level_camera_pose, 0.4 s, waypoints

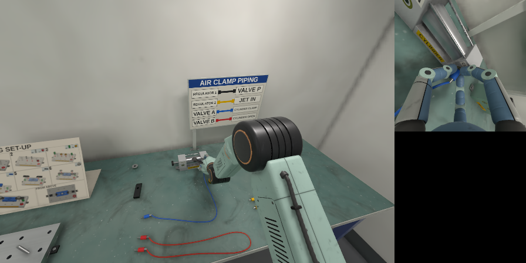R 47 620 621, -17 54 82, 80 -41 44, 11, tips 0 -16 146, 7 4 143, -15 8 146. Base. Head -13 33. Camera 1528, 0 55 83, 100 0 0
R512655405483554582580459544011t500500500i500500500m500500500 B500500500 E500500

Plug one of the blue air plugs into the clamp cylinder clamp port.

R512655405483554582580459544028t500494500i515508505m496503500
